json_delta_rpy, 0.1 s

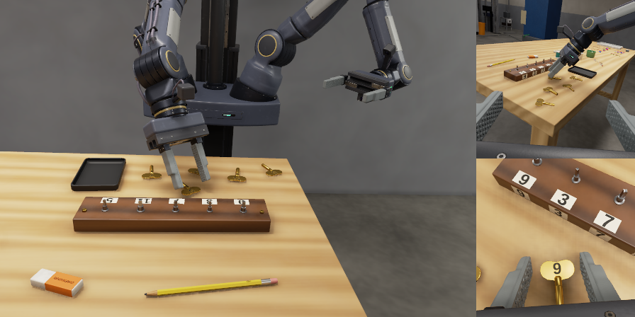R 712 2 30, 44 36 -82, 65 -76 0, 50. L 428 352 156, 62 -78 -7, -78 -63 5, 110. Camera 1334 72 356, -91 2 -41, 0 100 7

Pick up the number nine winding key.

{"right": {"position": {"x": -0.3, "y": -1.0, "z": 0.1}}}
